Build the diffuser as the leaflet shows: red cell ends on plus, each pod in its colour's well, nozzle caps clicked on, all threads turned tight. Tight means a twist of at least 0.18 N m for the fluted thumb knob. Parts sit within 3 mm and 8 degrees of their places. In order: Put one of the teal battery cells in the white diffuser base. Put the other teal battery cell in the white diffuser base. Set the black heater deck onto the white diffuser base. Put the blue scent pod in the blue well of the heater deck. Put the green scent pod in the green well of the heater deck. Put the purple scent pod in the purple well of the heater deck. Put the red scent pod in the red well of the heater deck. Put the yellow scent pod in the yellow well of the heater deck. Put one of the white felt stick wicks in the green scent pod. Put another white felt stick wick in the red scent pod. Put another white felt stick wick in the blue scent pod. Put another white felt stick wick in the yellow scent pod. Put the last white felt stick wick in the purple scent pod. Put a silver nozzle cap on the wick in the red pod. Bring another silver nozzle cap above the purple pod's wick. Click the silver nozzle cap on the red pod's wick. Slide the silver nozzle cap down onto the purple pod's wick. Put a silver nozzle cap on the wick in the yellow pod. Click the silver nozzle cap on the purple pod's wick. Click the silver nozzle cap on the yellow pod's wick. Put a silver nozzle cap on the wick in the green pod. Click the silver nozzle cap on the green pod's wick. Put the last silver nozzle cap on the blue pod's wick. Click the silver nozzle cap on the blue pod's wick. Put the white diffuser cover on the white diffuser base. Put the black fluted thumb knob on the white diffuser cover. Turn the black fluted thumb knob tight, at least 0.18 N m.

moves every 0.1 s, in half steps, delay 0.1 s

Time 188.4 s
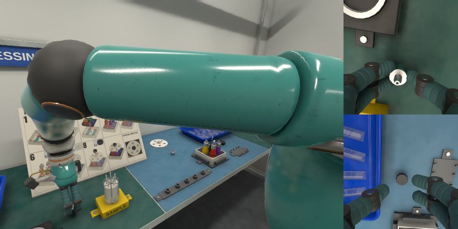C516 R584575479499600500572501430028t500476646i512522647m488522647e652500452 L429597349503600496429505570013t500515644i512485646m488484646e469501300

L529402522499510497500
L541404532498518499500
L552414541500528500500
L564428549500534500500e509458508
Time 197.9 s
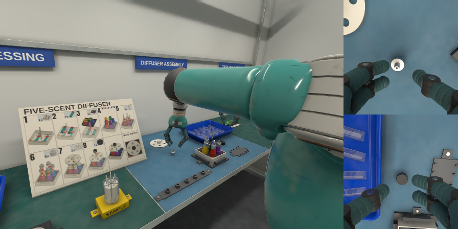C516 R584575479499600500572501430028t500476646i512522647m488522647e652500452 L506592438494600503596507473029t500524645i512478646m488478646e505513365

hold
hold
hold
L502510501
L502518501
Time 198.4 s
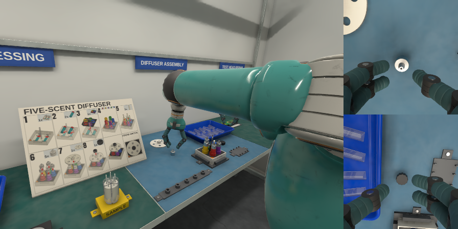C516 R584574479499600500572501430028t500476646i512522647m488522647e652500452 L506593438494600503596507473029t500524645i512478646m488478646e505515365

L500526500499500502500
L500530500t500496500i500503500m500504500
L500530500t500498500i500501500m500502500
L500524500t500493498i500504499m500505499
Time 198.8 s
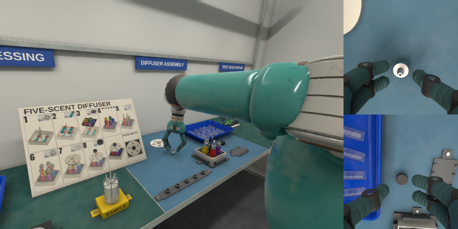C516 R584575479499600500572501430028t500476646i512522647m488522647e652500452 L506599438493600502596507473026t500522645i512479646m488479647e507519366

L500514500t500499500i500500501m500501500
Lt500495499i500503500m500504499
Lt500501501i500501501m500500501
Lt500498500i500502500m500502500
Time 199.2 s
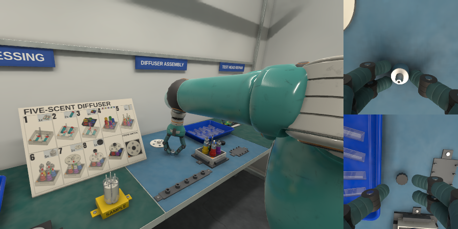C516 R584575479499600500572501430028t500476646i512522647m488522647e652500452 L506602438493600503596507473019t500518645i512481646m488483646e508520366

Lt500499501i500503501m500502501
Lt500496500i500505500m500505500
Li500505500m500505500
Lt500501500i500506500m500501500
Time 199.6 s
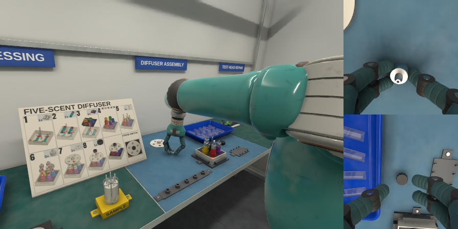C516 R584575479499600500572501430028t500476646i512522647m488522647e652500452 L506602438493600503596507473016t500517646i512484647m488484647e508520366

Lt500496499i500503499m500503499
Lt500491496i500506497m500507497
Lt500485494i500508496m500510496
Li500509496
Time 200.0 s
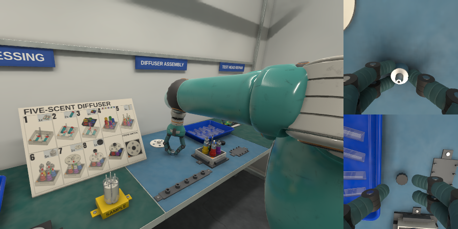C516 R584575479499600500572501430028t500476646i512522647m488522647e652500452 L506602438493600503596507473014t500516645i512485646m488485647e508520366

hold
Lm500510496
hold
hold
L512476500
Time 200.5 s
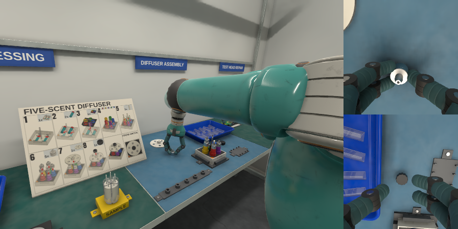C516 R584575479499600500572501430028t500476646i512522647m488522647e652500452 L506602438493600503596507473013t500516645i512486646m488486646e508520366

L523452500500502500500
L541434502500510500500
L558432501498516499500
L571430503500522500500
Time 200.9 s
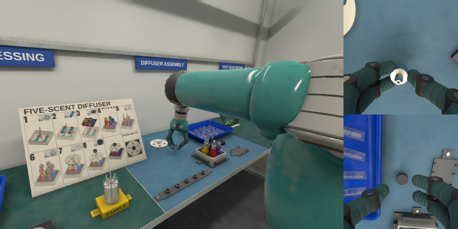C516 R584574479499600500572501430028t500476646i512522647m488522647e652500452 L512591438493600503594507468013t500516645i512486646m488486646e506511366

L577434505499524502500
L580442504497526501500
L585448503498526499500e531462514
L588454502500528500500e534464516
